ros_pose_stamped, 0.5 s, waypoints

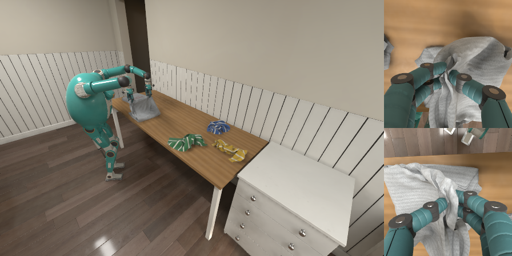R 339 48 974, 1 -1 -100, -54 84 -1, 1, tips 0 -9 143, 12 10 145, -12 9 145. L 527 171 976, 1 -2 -100, 52 -85 2, 0, tips 0 7 143, 12 -9 146, -12 -9 146. Base. Camera 581 -1679 1666, 22 82 -52, 97 -22 5
right_pose: {position: {x: 0.3391, y: 0.0476, z: 0.9737}, orientation: {x: -0.280, y: 0.960, z: -0.006, w: 0.005}}
right_gripper: {position: 0.0012}
right_thumb: {thumb_x: 0.0000, thumb_y: -0.0086, thumb_z: 0.1434}
right_index: {index_x: 0.0115, index_y: 0.0100, index_z: 0.1454}
right_middle: {middle_x: -0.0115, middle_y: 0.0093, middle_z: 0.1453}
left_pose: {position: {x: 0.5272, y: 0.1708, z: 0.9760}, orientation: {x: 0.963, y: 0.270, z: 0.002, w: 0.009}}
left_gripper: {position: 0.0000}
left_thumb: {thumb_x: 0.0000, thumb_y: 0.0070, thumb_z: 0.1434}
left_index: {index_x: 0.0115, index_y: -0.0087, index_z: 0.1457}
left_middle: {middle_x: -0.0115, middle_y: -0.0090, middle_z: 0.1457}
base: {forward: 0.0000, left: 0.0000, turn_left: 0.000}

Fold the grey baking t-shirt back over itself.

right_pose: {position: {x: 0.3570, y: 0.0086, z: 1.0170}, orientation: {x: -0.275, y: 0.961, z: -0.018, w: 0.018}}
right_gripper: {position: 0.0000}
right_thumb: {thumb_x: 0.0000, thumb_y: 0.0071, thumb_z: 0.1351}
right_index: {index_x: 0.0115, index_y: -0.0029, index_z: 0.1394}
right_middle: {middle_x: -0.0115, middle_y: -0.0036, middle_z: 0.1393}
left_pose: {position: {x: 0.5538, y: 0.1372, z: 1.0195}, orientation: {x: 0.960, y: 0.278, z: 0.022, w: 0.022}}
left_thumb: {thumb_x: 0.0000, thumb_y: -0.0088, thumb_z: 0.1352}
left_index: {index_x: 0.0115, index_y: 0.0052, index_z: 0.1395}
left_middle: {middle_x: -0.0115, middle_y: 0.0051, middle_z: 0.1395}
base: {forward: 0.0000, left: 0.0001, turn_left: 0.000}
